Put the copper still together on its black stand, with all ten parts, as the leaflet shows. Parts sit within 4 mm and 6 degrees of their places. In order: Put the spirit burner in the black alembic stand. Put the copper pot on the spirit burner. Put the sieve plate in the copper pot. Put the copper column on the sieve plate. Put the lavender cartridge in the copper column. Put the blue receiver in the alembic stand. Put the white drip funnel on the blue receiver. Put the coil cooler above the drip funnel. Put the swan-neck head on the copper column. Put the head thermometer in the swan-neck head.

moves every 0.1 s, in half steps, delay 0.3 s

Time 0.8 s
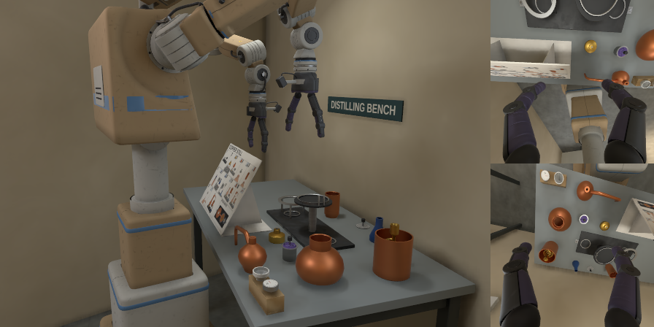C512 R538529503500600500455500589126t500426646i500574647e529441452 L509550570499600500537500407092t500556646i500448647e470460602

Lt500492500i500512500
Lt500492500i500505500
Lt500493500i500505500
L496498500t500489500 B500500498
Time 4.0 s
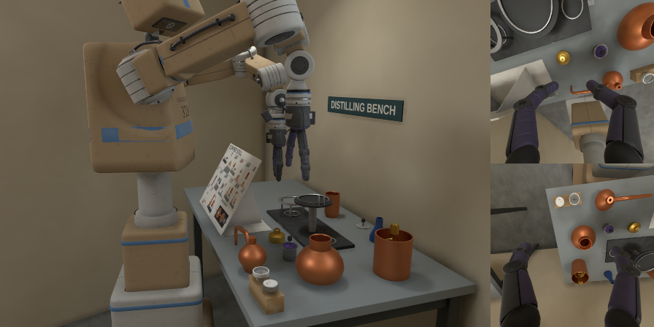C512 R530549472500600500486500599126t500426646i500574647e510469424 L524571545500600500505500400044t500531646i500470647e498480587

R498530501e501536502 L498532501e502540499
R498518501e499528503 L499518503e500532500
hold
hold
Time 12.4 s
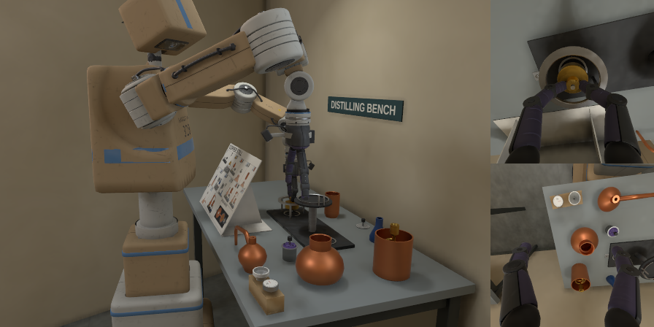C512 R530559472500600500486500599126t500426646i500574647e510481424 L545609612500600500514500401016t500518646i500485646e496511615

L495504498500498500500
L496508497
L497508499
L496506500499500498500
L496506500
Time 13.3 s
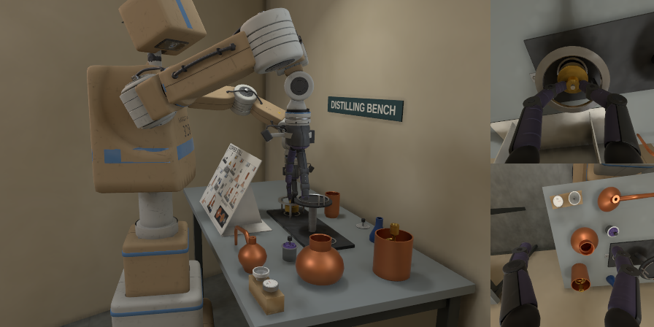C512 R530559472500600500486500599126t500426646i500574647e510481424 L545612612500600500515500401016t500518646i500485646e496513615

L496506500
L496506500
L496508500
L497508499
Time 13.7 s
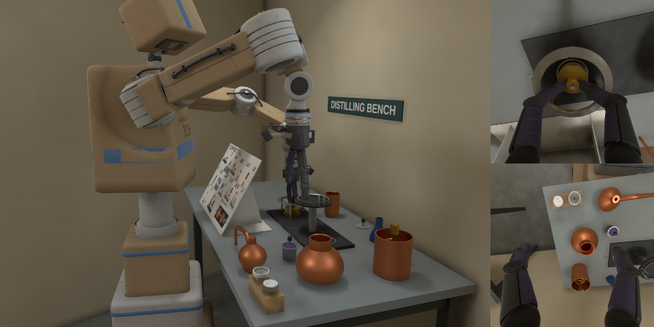C512 R530559472500600500486500599126t500426646i500574647e510481424 L544615612500600500515500401016t500518646i500485646e496515614

L497506499
L496494500
hold
hold
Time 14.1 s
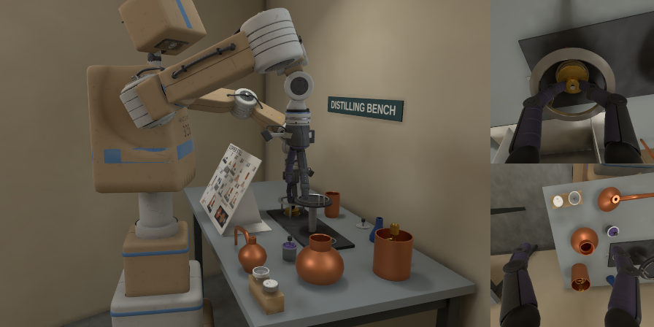C512 R530559472500600500486500599126t500426646i500574647e510481424 L545616612500600500515500401016t500518645i500485646e496517613

hold
hold
hold
R502506504500504500500t500509500i500491500 L497494499t500494498i500508497
R507516510500510500500t500512500i500488500e508502516 L497492499t500499500i500501500
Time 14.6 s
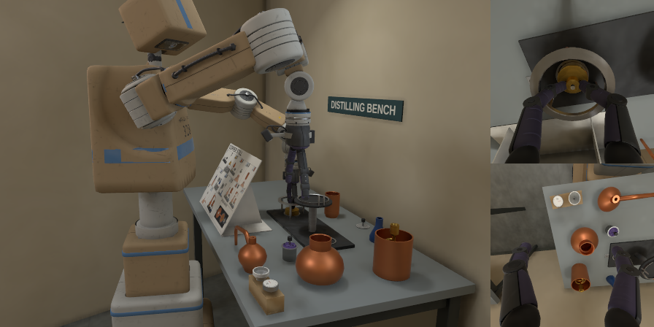C512 R530559472500600500486500599126t500426646i500574647e510481424 L545616612500600500515500401016t500518646i500485646e496517613

R517528516500520500500t500511500i500489500e513502527 L496482500t500502500i500498500
R523534525500528500500t500508499i500490499e514502535 L496470500t500504500i500497500e499492503
R526536527500534500500t500506500i500489500e517506541 L496454500
R526534527501538497500t500505500i500490500e515506542 L493440499t500501500i500497500
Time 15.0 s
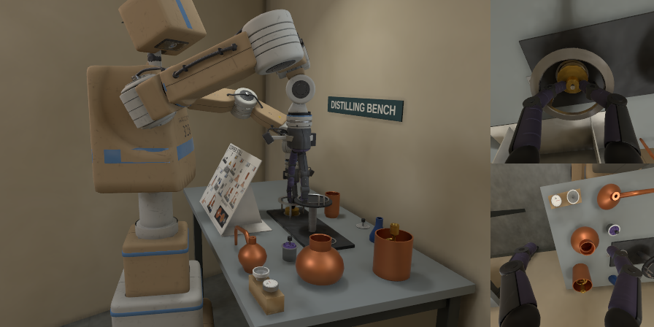C512 R531561472499600500489500599115t500434647i500566647e510481425 L545616612500600500515500401018t500518646i500484647e496517613

R528530527501538497500t500506500i500495500e515506542 L488422497i500497500
R527528525501538497500t500507500i500497500e516514539 L478410495
R528526527502538499500t500499500i500495500 L467400491
R525526526500538500500t500506501i500482499 L460396490
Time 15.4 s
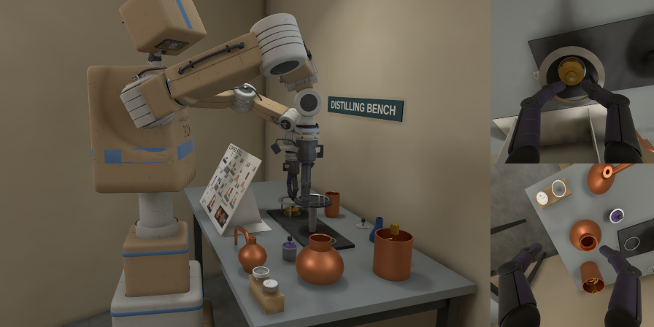C512 R537569479499600500515500599092t500443646i500552647e513481432 L545606612501600500515500401024t500522646i500481647e495511616

R526524527499536498500t500502500i500499500 L455398488
R528528527501538497500t500508500i500494500 L455398488t500501500e474434519
R527536525501538497500t500500499i500509500 L454398486e471426509
R525542521501536497500 L455394484e467416500
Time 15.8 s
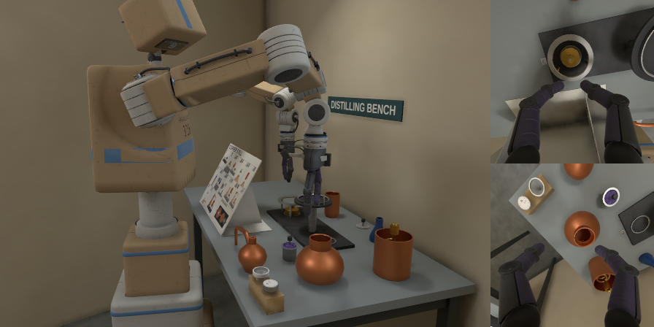C512 R543575484499600500541501591076t500449647i500542647e516485440 L538586610501600500515500401025t500521646i500479647e490497625

R516546515499528498500 L455396484e467422496
R508546507500520500500 L455396484e464424490
R501536502502512499500i500501500 L459402484e464428484
R497522499 L464410484e466434479
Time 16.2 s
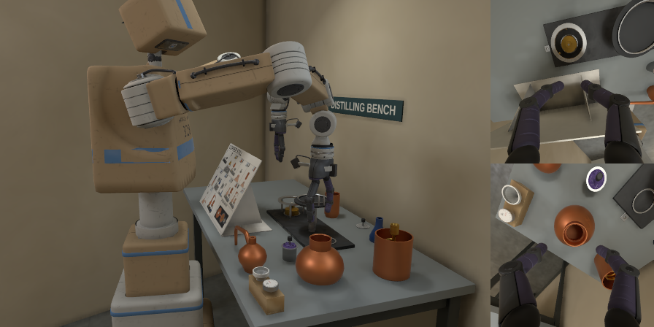C512 R548582489500600500561500579079t500451646i500547647e519492448 L531568607501600500515500401026t500522646i500479647e483482629

R496512497 L472432487e475454481
R497506499 L481456491
R497504499 L491478495
hold
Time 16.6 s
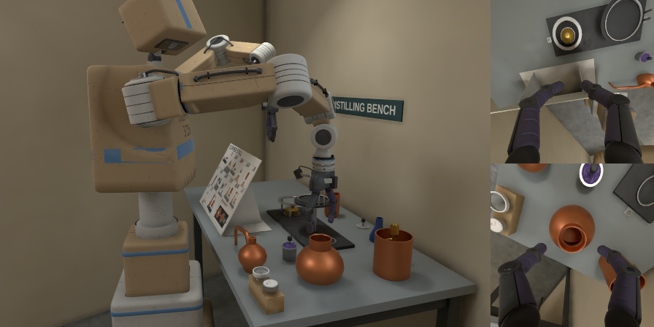C512 R549591490500600500569500573083t500450646i500549647e520498450 L522546604501600500515500401026t500522646i500479647e474467628

hold
R497498499
hold
hold
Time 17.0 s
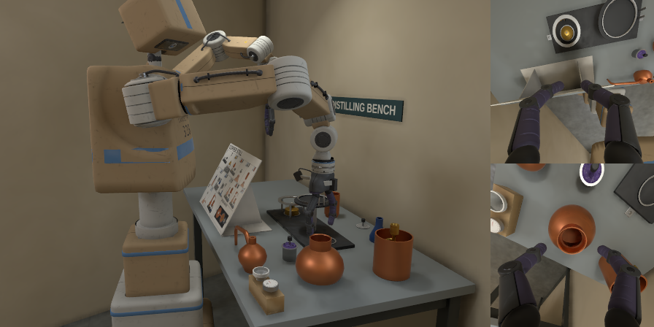C512 R549592490500600500569500573083t500450646i500549647e520499450 L521542603500600500515500401026t500522646i500479647e471463627

hold
hold
R496496497
R494494496
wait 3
R497510499t500505500i500495500
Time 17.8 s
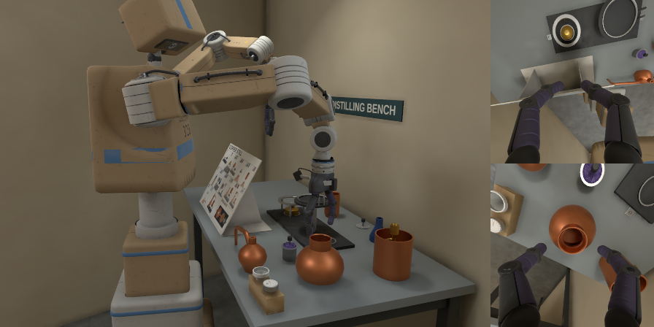C512 R549591490500600500569500573083t500450646i500549647e520499450 L521542603500600500515500401026t500522646i500479647e471463627

R497522499
R499534498i500495500
R499538498499498498500t500502500i500495500
R496536497i500495500
R499526498t500496500i500495500
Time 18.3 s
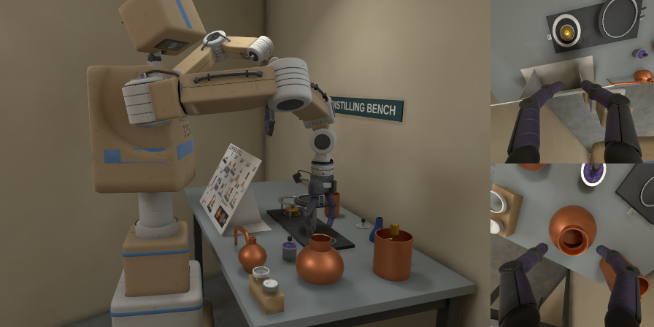C512 R549593490500600500569500573078t500452646i500547647e520500450 L521542603500600500515500401026t500522646i500479647e471463627

R499514498t500496500i500495500
Ri500495500
Ri500495500
Ri500495500
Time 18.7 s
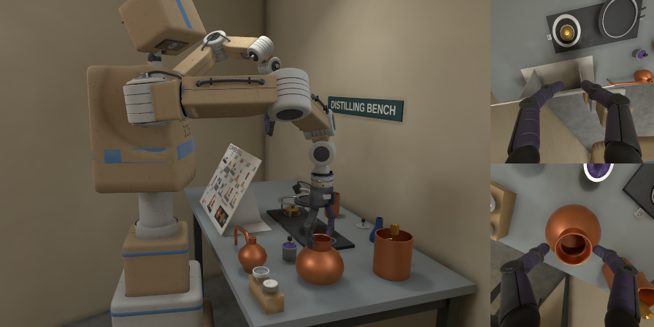C512 R549601490500600500568500573070t500455646i500541647e520505451 L521542603500600500515500401026t500522646i500479647e471463627

Rt500502500i500498500
Rt500509500i500491498
Rt500517499i500480495
Rt500523497i500469491
Rt500519497i500473492
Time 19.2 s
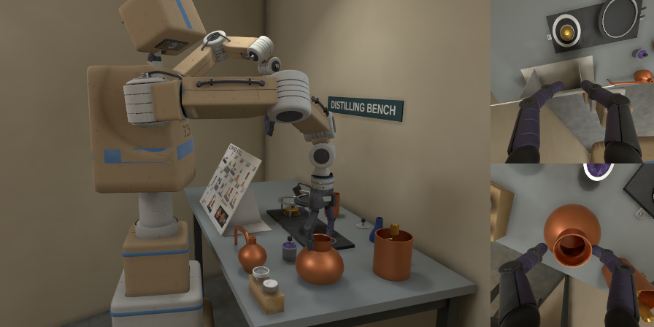C512 R549602490501600500568500573068t500452646i500536647e521506451 L521542603500600500515500401026t500522646i500479647e471463627

R497494499t500524495i500468490
R497484499i500469489
R496468497i500468489
R498448486
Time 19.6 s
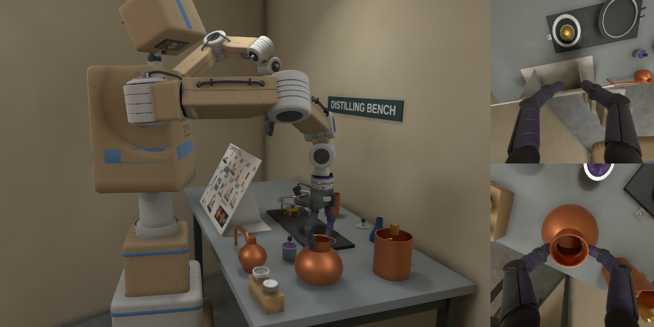C512 R549602490500600500568500573052t500461646i500529645e520506451 L521542603500600500515500401026t500522646i500479647e471463627

R501434469e494452474
R502418448 L496498497
R504404434
R507400426
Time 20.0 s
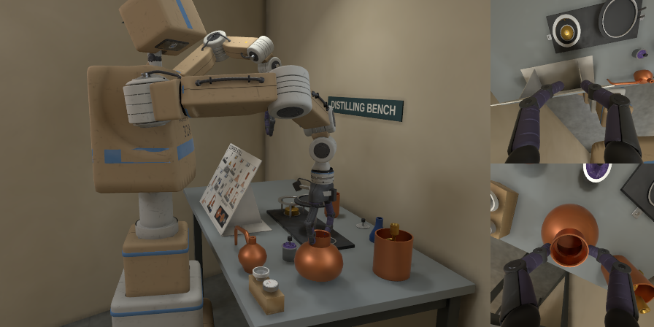C512 R549597489501600500568500573051t500461646i500529646e520502449 L521542603500600500515500401026t500522646i500479647e471463627

R507406426
R509408425e473440466
R509408425e470436474
R509408425e468440480
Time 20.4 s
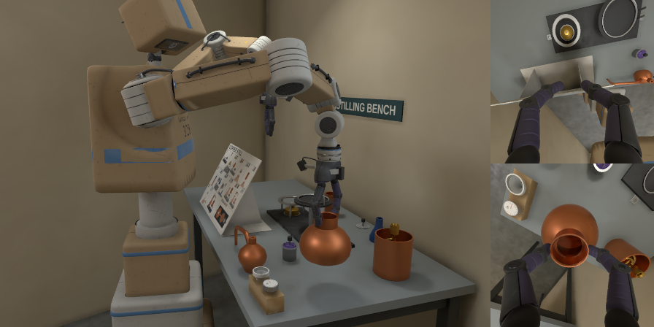C512 R551579476501600500568499573051t500461646i500529646e517490438 L521542603500600500515500401026t500522646i500479647e471463627

R510420431e472448493
R508438447e481462502
R506456466e491478509
R500478487e500494509
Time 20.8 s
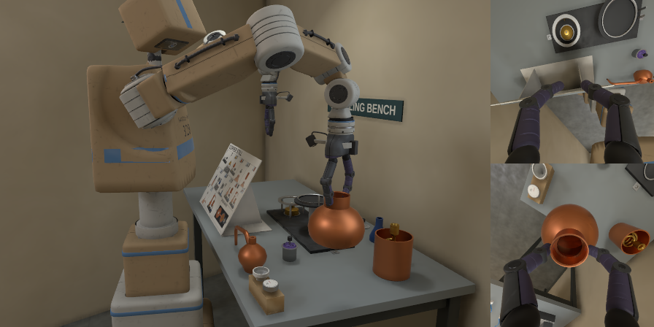C512 R553563463501600500568499573051t500461646i500529646e510477429 L521542603500600500515500401026t500522646i500479647e472463627

Re502498510
R496496500
hold
hold
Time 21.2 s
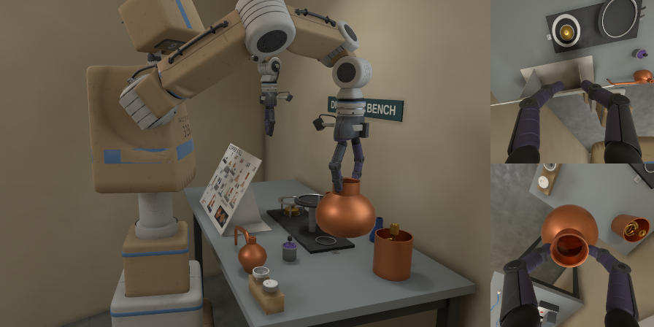C512 R556552453501600500568499573051t500461646i500529646e507472428 L521543603500600500515500401026t500522646i500479647e472463627

hold
R496496502
R497496504
hold
